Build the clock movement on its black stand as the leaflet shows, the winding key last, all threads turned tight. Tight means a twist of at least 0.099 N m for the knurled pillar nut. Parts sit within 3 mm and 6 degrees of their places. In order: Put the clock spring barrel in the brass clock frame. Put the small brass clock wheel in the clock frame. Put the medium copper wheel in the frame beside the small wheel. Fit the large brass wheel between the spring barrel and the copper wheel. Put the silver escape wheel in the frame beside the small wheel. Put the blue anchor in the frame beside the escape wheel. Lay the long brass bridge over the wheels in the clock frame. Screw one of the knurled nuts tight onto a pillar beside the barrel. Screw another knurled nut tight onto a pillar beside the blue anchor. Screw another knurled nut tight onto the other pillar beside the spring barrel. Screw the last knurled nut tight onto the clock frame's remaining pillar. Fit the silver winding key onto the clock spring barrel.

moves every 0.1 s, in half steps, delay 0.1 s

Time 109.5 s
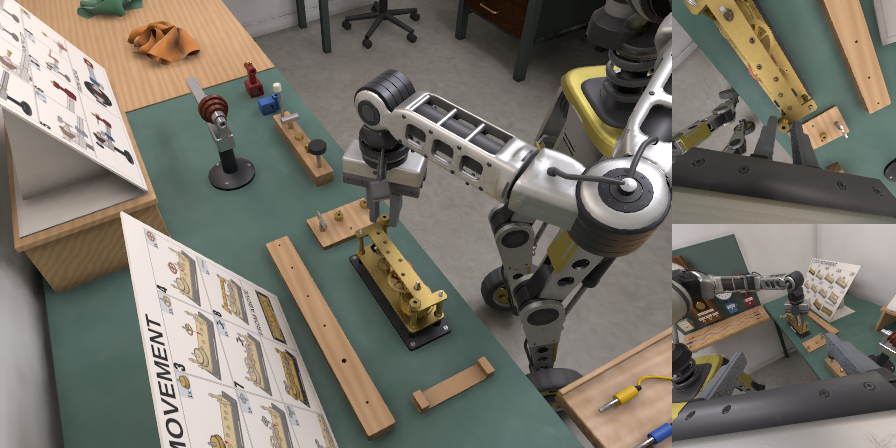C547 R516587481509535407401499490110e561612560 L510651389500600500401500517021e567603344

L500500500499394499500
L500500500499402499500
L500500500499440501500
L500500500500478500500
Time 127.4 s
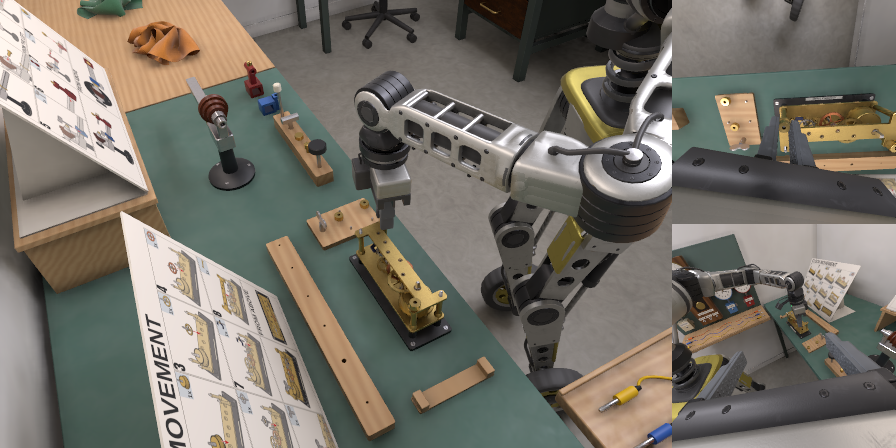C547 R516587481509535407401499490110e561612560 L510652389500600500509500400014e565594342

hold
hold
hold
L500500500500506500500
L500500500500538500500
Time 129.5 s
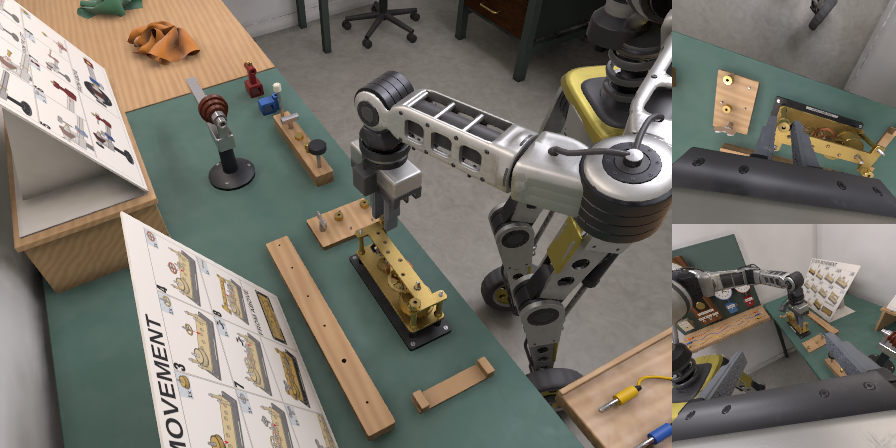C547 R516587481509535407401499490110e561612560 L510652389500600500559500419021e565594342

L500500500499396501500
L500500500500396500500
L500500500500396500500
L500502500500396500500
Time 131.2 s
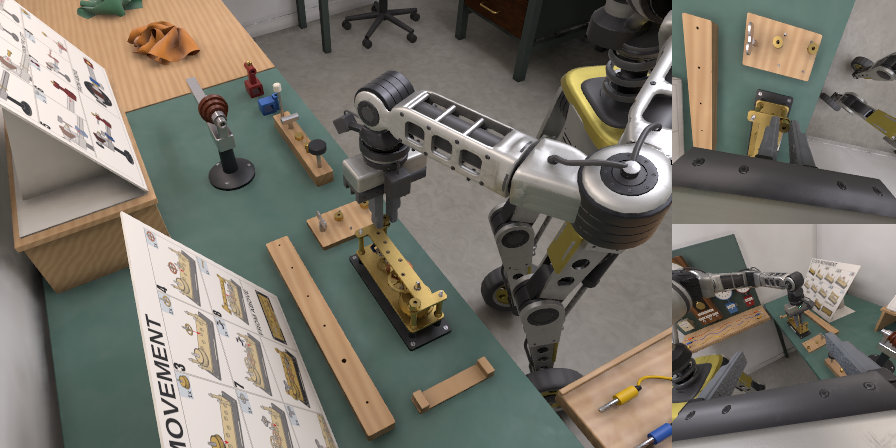C547 R516587481509535407401499490110e561612560 L510652389500600500592500539015e565597343

L500500500500520500500
hold
hold
L500500500500500500510
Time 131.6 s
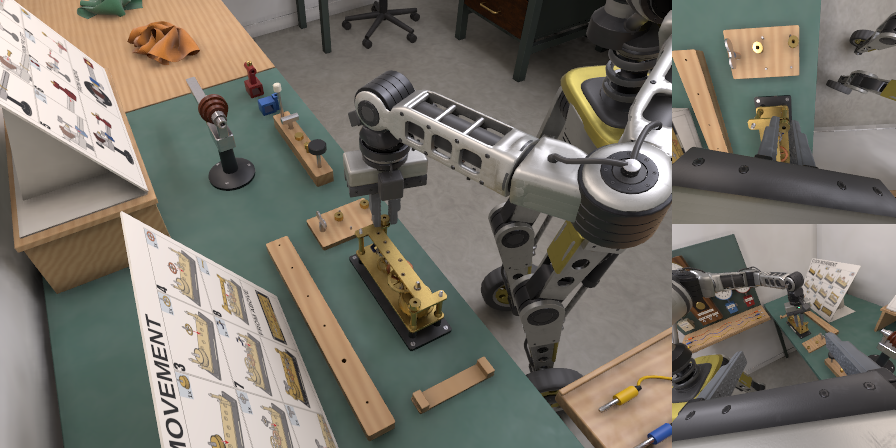C547 R516587481509535407401499490110e561612560 L510652389500600500599500516015e565597343

L500500500500500500509
hold
hold
L500494500
L500482500
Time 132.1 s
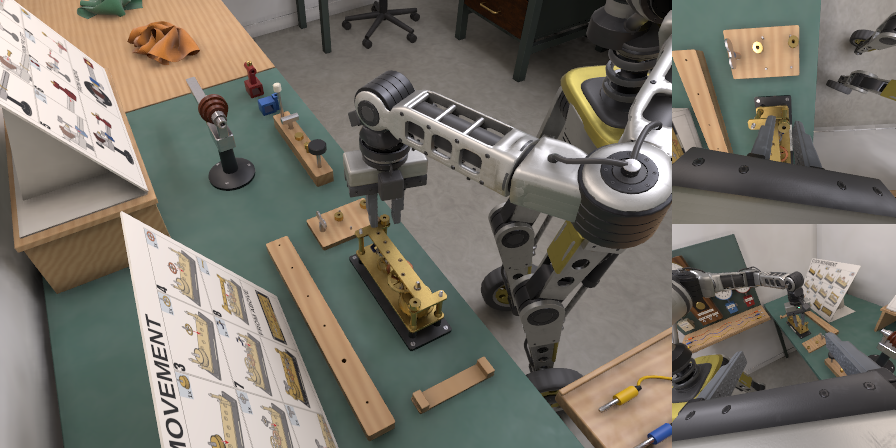C547 R516587481509535407401499490110e561612560 L510652389500600500599500516024e565597343

L492474509500478500500e487484504
L476476524500438500500e473492519
L461484540500410500500
L448494553500402500500
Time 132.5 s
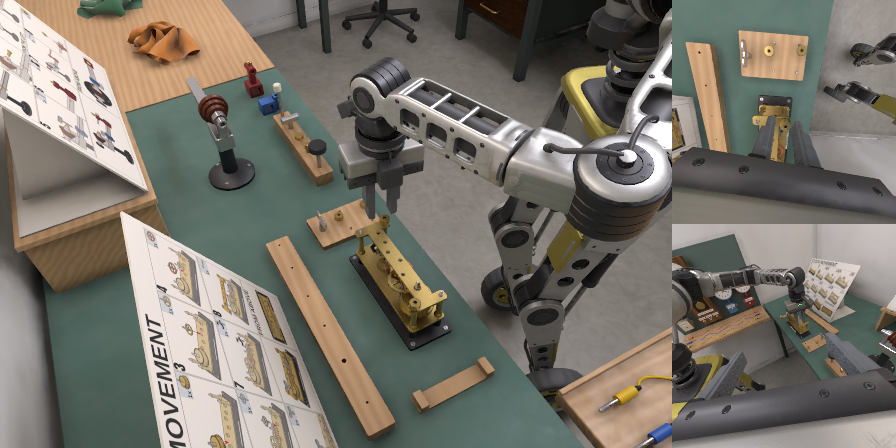C547 R516587481509535407401499490110e561612560 L507647393500600500589500545024e560595347

L443500559500402500500
L444504557500402500500
L455510546499400501500
L469522532499400501500
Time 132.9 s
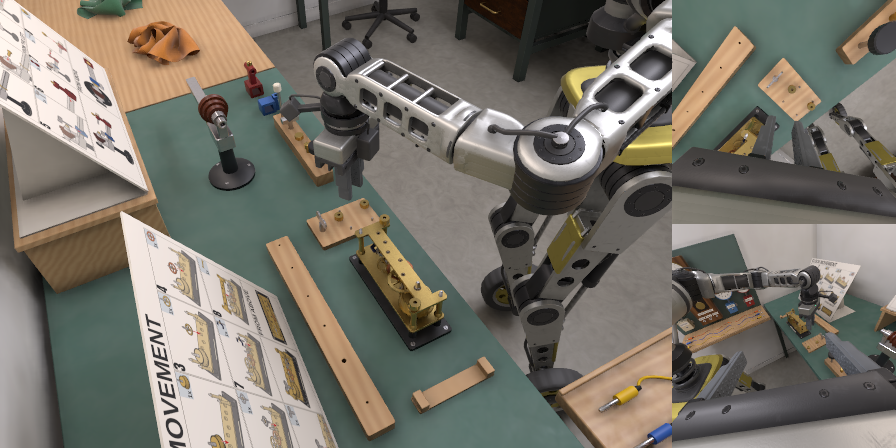C547 R516587481509535407401499490110e561612560 L495647405501600500535500594024e549598360

L483534517499414501500
L493540507500438500500
L499538501501464501500
L500530500
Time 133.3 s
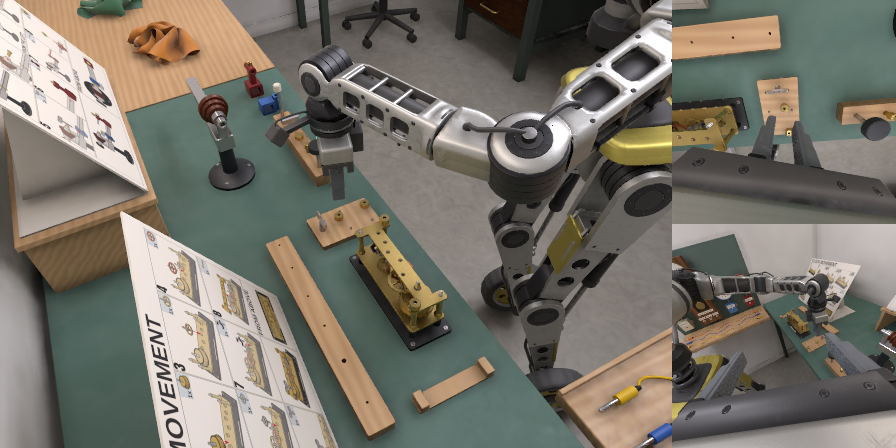C547 R516587481509535407401499490110e561612560 L492653408501600500483500599024e548602364

L500520500500498500500
hold
hold
hold
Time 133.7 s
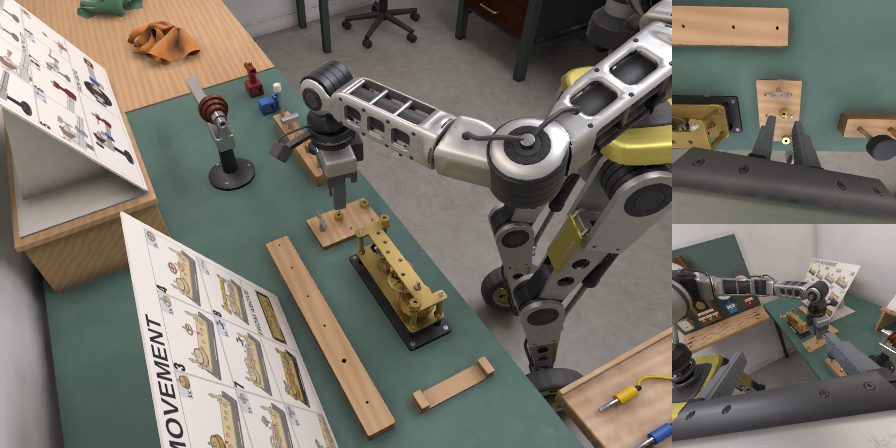C547 R516587481509535407401499490110e561612560 L492658409500600500477500597024e549604365

hold
hold
L500516500
L500530500
L501536499
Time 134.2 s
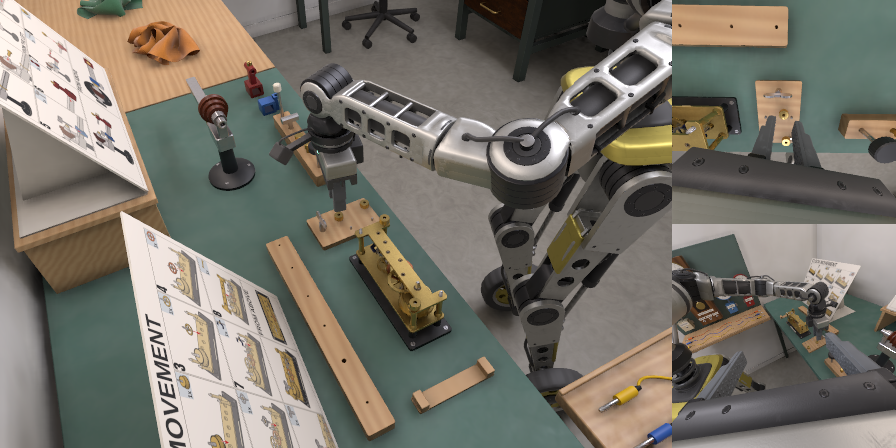C547 R516587481509535407401499490110e561612560 L492660409500600500477500597024e549604365

L500534500
L500530500
L500524500
L500512500
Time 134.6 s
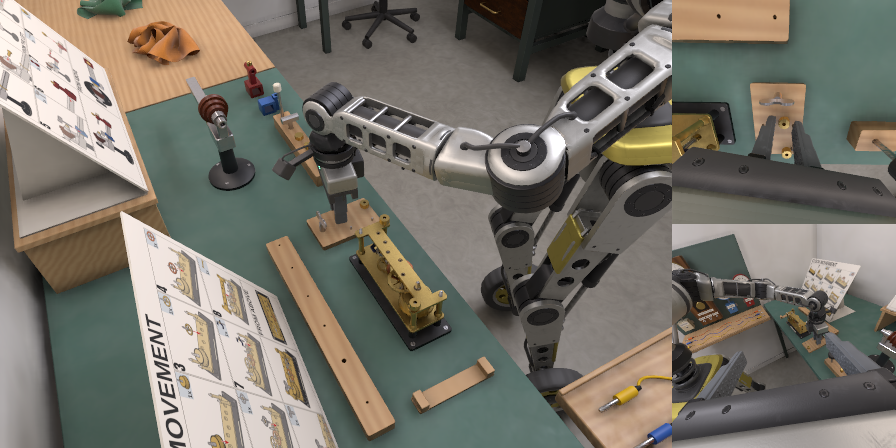C547 R516587481509535407401499490110e561612560 L492667408500600500477500597024e550607366

hold
hold
L500500500499500501476
hold
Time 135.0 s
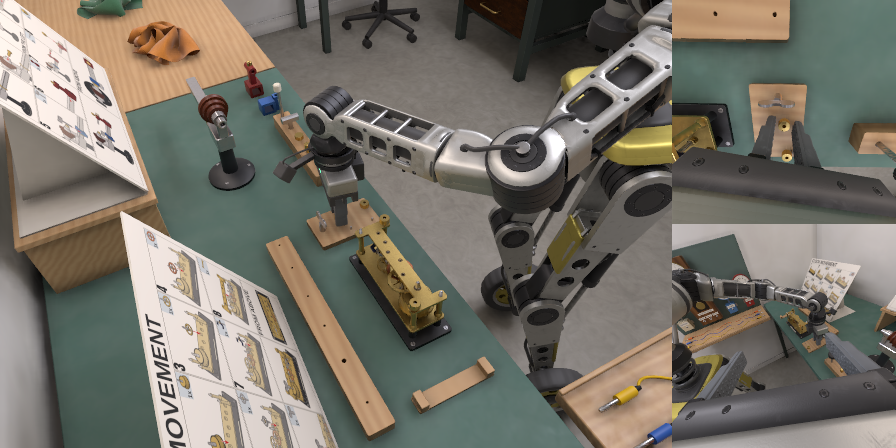C547 R516587481509535407401499490110e561612560 L492668408500600500477500597014e550608366

hold
hold
L500492500
L500476500
